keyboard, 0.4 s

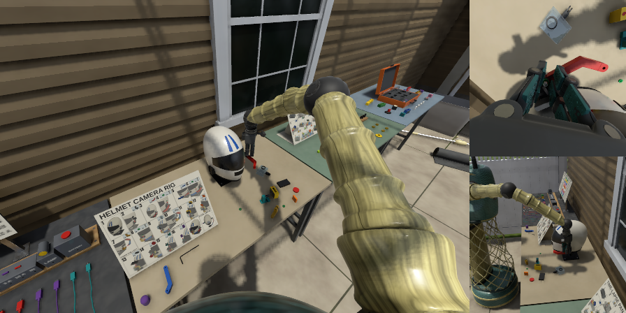R 90 698 870, 1 100 0, -20 0 -98, 17. Base. Head -15 40. Camera 1683, 0 64 76, 100 0 0

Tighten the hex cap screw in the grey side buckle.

> a3 f1 w10 q45
